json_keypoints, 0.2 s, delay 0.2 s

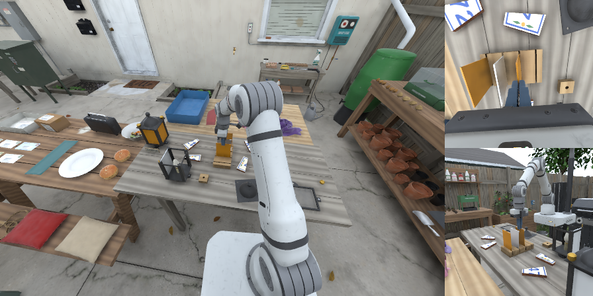R 631 194 151, 0 -1 -100, -100 8 0, 2. Base. Camera 4 156 760, 69 5 -72, 7 -100 0
{"arm": {"points": [631.6, 195.1, 270.8, 642.0, 193.2, 150.8, 620.2, 194.9, 150.9]}, "base": [0.0, 0.0, 0.000]}

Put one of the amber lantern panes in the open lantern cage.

{"arm": {"points": [631.6, 195.2, 312.6, 641.3, 193.5, 192.6, 621.4, 195.0, 192.6]}, "base": [0.1, 0.0, 0.000]}
